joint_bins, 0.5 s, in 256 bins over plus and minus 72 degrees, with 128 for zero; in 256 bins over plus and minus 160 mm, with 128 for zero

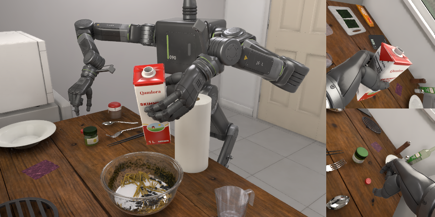R joints 103 63 -118 123 -140 48 -110, 468 -226 92, 12 2 -99, 97 22 12, 34, tips 15 13 125, 15 81 125, 6 43 74, -10 41 66, -22 39 59. L joints 72 57 -51 89 75 -54 97, 637 280 292, 40 -82 -40, -75 -55 38, 61, tips 15 -7 124, 21 -84 126, 4 -84 126, -13 -83 121, -28 -82 109. Torso joints 286. Camera 1149 698 527, -75 -56 -36, -60 80 -1

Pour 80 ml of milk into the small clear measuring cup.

130 139 133 142 118 136 135 90 128 128 128 128 128 128 128 128 128 128 128 128 128 128 128 128 133 138 94 162 105 90 125 128 128 128 128 128 128 128 128 128 128 128 128 127 129 128 128
